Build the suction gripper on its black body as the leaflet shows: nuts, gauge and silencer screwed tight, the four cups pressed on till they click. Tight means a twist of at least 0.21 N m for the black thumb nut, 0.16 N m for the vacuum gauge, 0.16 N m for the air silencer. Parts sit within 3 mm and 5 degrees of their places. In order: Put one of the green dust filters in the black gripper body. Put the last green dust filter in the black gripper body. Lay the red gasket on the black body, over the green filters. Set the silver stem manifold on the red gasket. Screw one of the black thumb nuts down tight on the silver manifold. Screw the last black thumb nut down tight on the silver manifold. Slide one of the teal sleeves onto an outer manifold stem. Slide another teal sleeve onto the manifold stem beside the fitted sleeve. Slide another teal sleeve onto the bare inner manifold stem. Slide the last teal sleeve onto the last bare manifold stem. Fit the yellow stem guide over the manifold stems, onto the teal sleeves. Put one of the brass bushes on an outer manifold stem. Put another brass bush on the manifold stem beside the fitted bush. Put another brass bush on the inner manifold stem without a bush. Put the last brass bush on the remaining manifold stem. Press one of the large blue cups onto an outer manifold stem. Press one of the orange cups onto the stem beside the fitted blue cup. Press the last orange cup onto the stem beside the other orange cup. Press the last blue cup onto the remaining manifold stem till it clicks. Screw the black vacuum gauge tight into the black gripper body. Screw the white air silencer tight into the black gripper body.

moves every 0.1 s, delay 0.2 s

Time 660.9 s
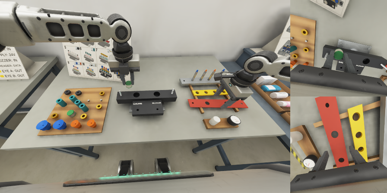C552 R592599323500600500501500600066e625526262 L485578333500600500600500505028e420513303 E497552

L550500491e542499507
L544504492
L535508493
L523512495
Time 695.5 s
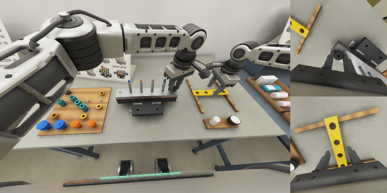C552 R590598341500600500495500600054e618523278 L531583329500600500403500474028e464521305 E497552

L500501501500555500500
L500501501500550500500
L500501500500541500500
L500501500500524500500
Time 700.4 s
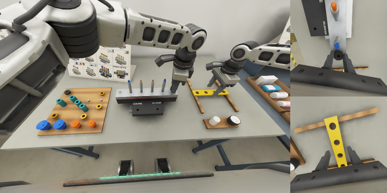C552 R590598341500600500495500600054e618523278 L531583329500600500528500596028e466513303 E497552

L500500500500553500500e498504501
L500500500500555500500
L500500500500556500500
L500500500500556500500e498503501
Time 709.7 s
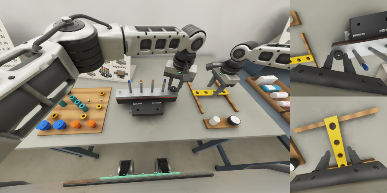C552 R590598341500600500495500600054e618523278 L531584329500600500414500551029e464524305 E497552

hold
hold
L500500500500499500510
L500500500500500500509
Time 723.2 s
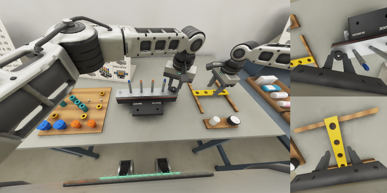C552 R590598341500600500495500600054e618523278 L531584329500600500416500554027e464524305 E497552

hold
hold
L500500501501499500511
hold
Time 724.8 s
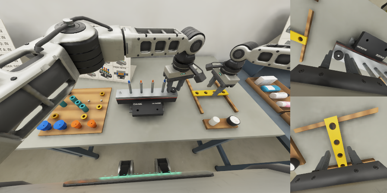C552 R590598341500600500495500600054e618523278 L531584329500600500410500456038e464523305 E497552

L500499500500445500500e501497500
L500501500500445500500
L500501500500444500500e500494499
L500501500500444500500
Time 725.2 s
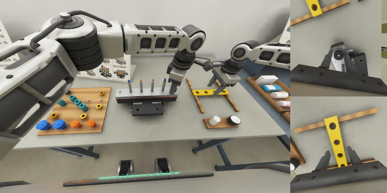C552 R590598341500600500495500600054e618523278 L531584329500600500472500404038e464522305 E497552

L500499500500444500500
L500499499500444500500
L500500500500444500500e501494499
L500500500500444500500
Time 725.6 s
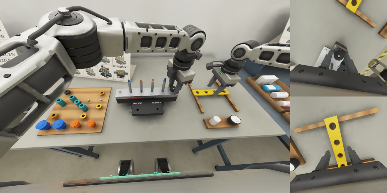C552 R590598341500600500495500600054e618523277 L531584329500600500553500415038e464520305 E497552

L500500500500445500500
L500500500500445499500
L500500500500444499500e501495500
L500500500500444500500
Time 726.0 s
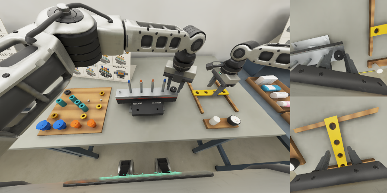C552 R590598341500600500495500600054e618523278 L531584329500600500596500472038e465519304 E497552

L500500500500446500500
L500500500500452500500e502495499
L500500501500462500500
L500500500500478500500
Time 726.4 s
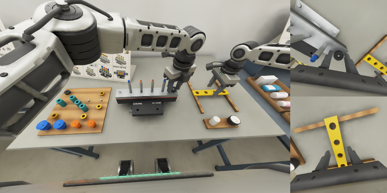C552 R590598341500600500495500600054e618523278 L531584329500600500582500557038e465517304 E497552

hold
hold
L500500500500500500481
hold
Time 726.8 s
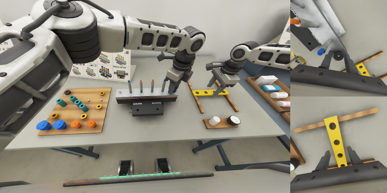C552 R590598341500600500495500600054e618523278 L531584329500600500570500572038e465516304 E497552

hold
hold
L500500500500503500500
L500500500500517500500
L500500500500531500500
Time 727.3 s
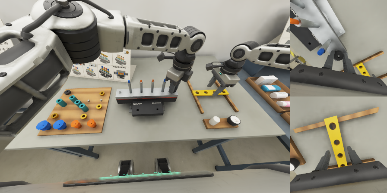C552 R590598341500600500495500600054e618523278 L531584329500600500570500572027e465516304 E497552

L500500500500537500500e499501500
L500500500500538500500
L500500500500539500500
L500500500500538500500
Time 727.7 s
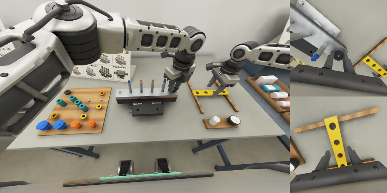C552 R590598341500600500495500600054e618523278 L531584329500600500594500534027e465517304 E497552

L500500500500532500500e499500500
L500500500500527500500
L500500500500524500500
L500500500500523500500
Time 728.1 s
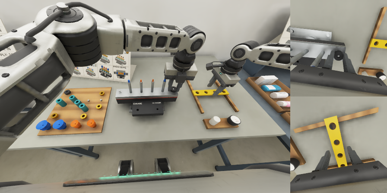C552 R590598341500600500495500600054e618523278 L531584329500600500599500484027e465518304 E497552

L500500500500524500500
L500500500500523500500
L500500500500514500500
L500500500500506500500
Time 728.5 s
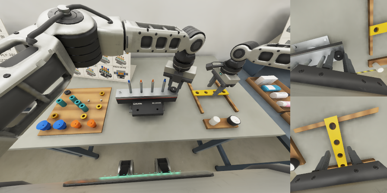C552 R590598341500600500495500600054e618523278 L531585329500600500587500451027e464520304 E497552

hold
hold
L500500500500501500514
hold
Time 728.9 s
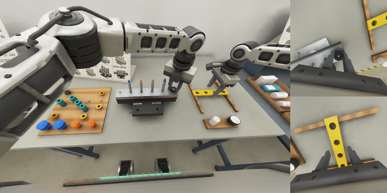C552 R590598341500600500495500600054e618523278 L531585329500600500583500445027e464520304 E497552

hold
hold
L500498500
L499489500
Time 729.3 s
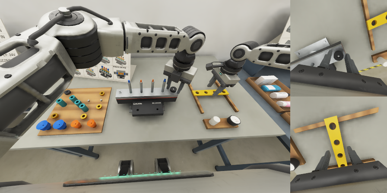C552 R590598341500600500495500600054e618523278 L531584329500600500583500444041e464520304 E497552

L498479501
L495472503e495483499
L489471506e490480499
L479472511500499500500e481483501
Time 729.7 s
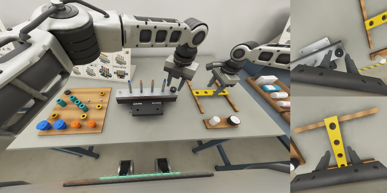C552 R590598341500600500495500600054e618523278 L530577330500600500583500444041e463516304 E497552

L469475516500498500500
L460480522500498500500
L455485525499497500500
L452489526499496501500
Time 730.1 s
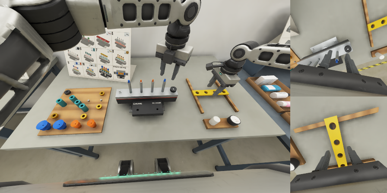C552 R590598341500600500495500600054e618523278 L518566336500600500584500446041e452510305 E497552

L451493526500496500500e467496500
L451496526500495500500e468497498
L450498525500494500500e470500498
L449501522500494501500e470503497
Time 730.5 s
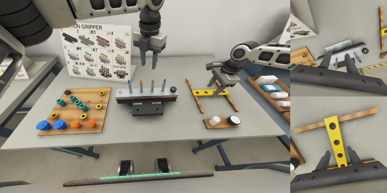C552 R590598341500600500495500600054e618523278 L497562348501600500587499451041e438508305 E497552

L447503519500494501500e470503496
L446504516500494500500e468503494
L446504512500493500500e467504492
L445506508500493500500e466504490
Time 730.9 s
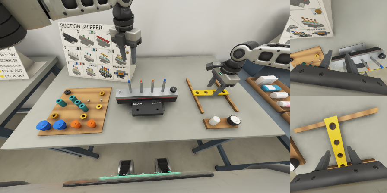C552 R590598341500600500495500600054e618523278 L474563356500600500591499459041e424510304 E497552

L445508504500493501500e466504487
L445509500500493501500e466504485
L445509496500492500500e465505483
L446510492500492500500e465505480
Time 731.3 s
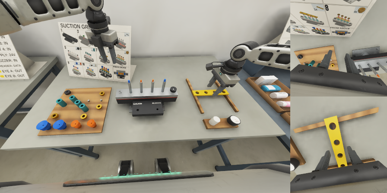C552 R590598341500600500495500600054e618523278 L450566358500600500595500469041e410511298 E497552

L447513489500492500500e466506478
L448514486500492500500
L448515484500491500500
L449517483500491501500
